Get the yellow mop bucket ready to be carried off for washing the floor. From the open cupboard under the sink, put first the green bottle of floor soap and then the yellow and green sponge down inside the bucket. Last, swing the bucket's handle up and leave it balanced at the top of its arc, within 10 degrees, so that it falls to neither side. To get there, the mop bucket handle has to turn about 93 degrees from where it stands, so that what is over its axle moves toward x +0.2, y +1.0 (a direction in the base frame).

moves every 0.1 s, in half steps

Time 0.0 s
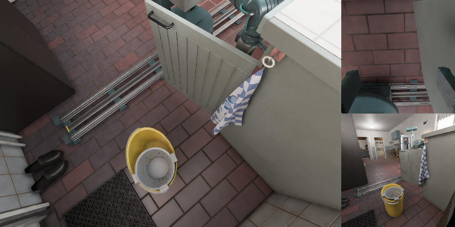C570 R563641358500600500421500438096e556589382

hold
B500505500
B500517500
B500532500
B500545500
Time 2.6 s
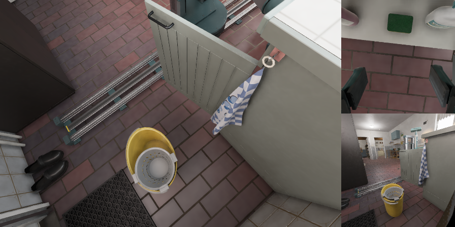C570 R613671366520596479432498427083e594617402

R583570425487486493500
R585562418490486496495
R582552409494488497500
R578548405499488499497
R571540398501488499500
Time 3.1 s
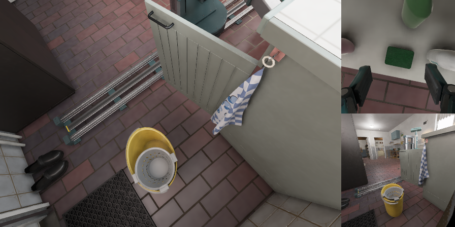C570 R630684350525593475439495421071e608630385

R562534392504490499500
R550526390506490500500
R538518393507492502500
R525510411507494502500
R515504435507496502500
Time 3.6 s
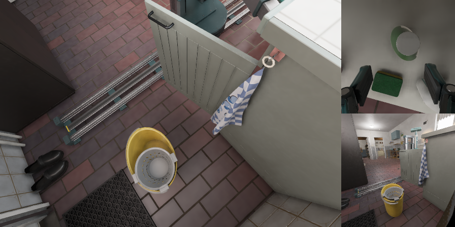C570 R643690325527595481446499416070e618634359

R508500465
R503500486
hold
hold
R509508497500500500494
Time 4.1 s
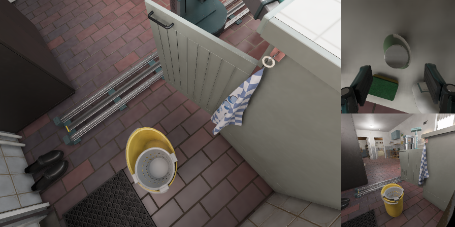C570 R644691320526595483446500416070e619634353

R517516495501500501490
R521526490
R520530489501500501493
R517530489
R516528490
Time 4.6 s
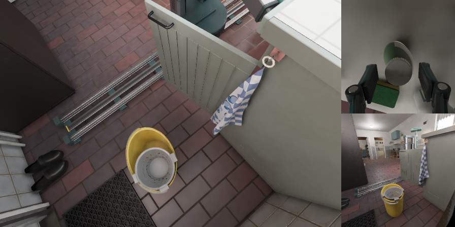C570 R648696319526595484446500416056e623639351

R510518493
hold
hold
R500500500500500500460
R500500500500500500460
R500500500500500500460
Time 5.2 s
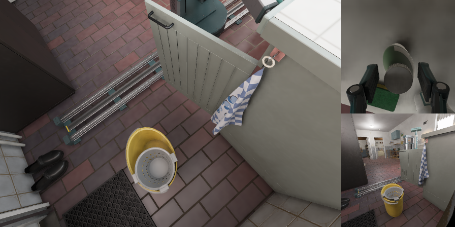C570 R649698318526595484446500416050e624641350

R500500500500500500460
R500500500500500500460
R500500500500500500467
hold
hold
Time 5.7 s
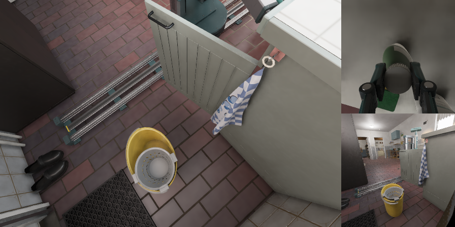C570 R649698318526595484446500416032e624641350

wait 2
R496484504
R490468513499502501500
R473450535499506501500
R455444557499510499500
R441448571499512499500
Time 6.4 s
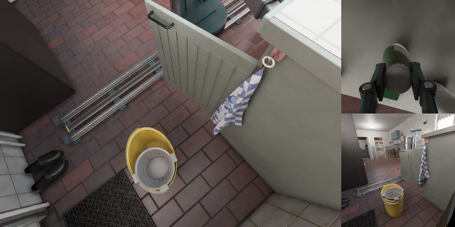C570 R643691325525595482443500418032e621635356

R437456575499512499500
R437464575500512500500
R434468575500510500500
R425470581501512501500
R415472585501512501500
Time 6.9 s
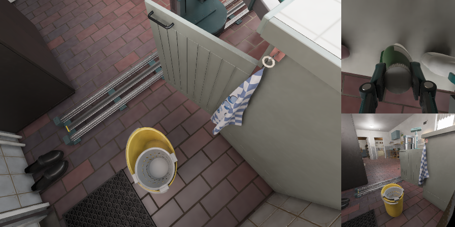C570 R628684342523595480436500423032e608628374

R405476586500512500500
R400480583500512500500
R396486579500512500500
R391490575500512500500
R387496571500512500500
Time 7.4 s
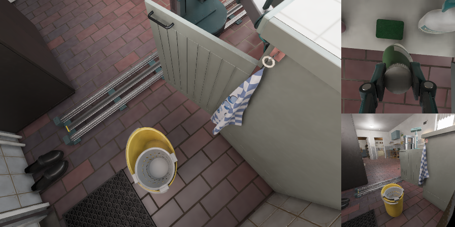C570 R605681359521595478429500430032e588625394

R384500568500512500500
R385502565500512500500
R385502565500512500500
R383502563501512501500
R382504562501512501500
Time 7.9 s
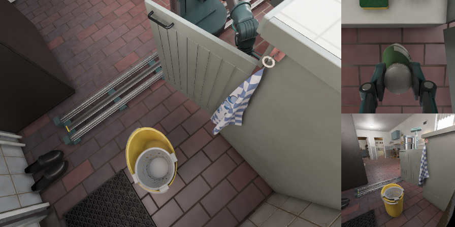C570 R579682374520595477423500436032e567625410

R382506562501512501500
R382506562500510500500
R382506562500510500500
R382506562499510501500
R383506561499512501500
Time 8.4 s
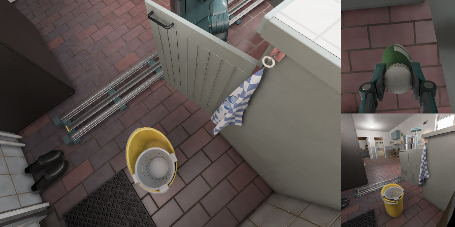C570 R553684387518595475418500443032e546627425

R383506561501512501500
R382506559501512501500
R380506561501512501500
R382506562500512500500
R382506562500512500500
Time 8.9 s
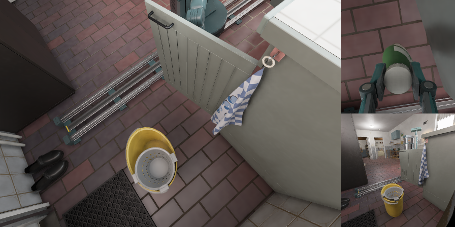C570 R529686399516595473413500450032e526628438

R382506562501512501500
R382506562501512501500
R383506563501512501500
R385506565500512500500
R385506565499514501500
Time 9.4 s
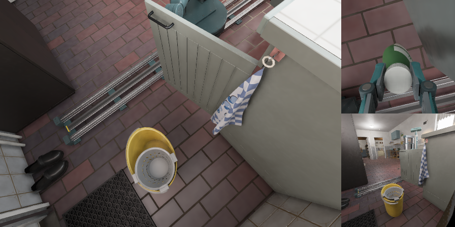C570 R503688413513595472409501458032e506630451

R386506566501514501500
R386506569501514501500
R389504572501514501500
R394502572501516501500
R404502568501514501500
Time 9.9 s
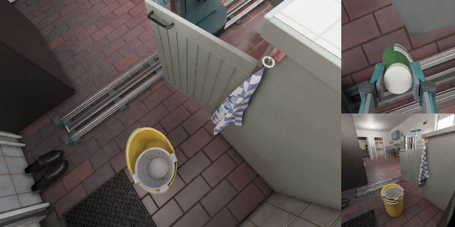C570 R476690430510595471405500469032e488631463

R421502554500512500500
R443500539500508500500
R469498522
hold
hold
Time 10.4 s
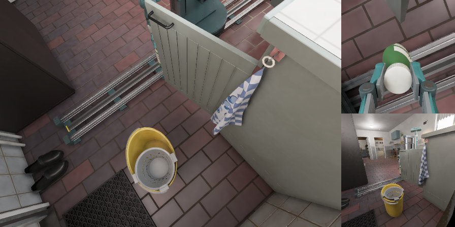C570 R466690436508595471404500473032e480632470

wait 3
R499496499
hold
R499496499
hold
hold
B500497500
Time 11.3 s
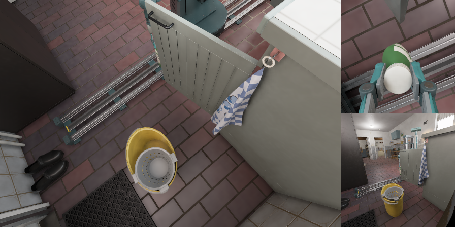C570 R466690436508595471404500473032e479632469

B500492500
B500484500
B500475500
B500467499
B500460499
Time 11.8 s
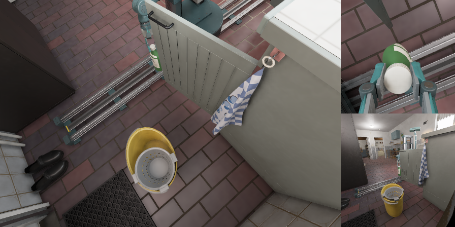C570 R456690429508595471404500474032e471632463

B500453499
B500447500
B500442500
B500438499
B500434499
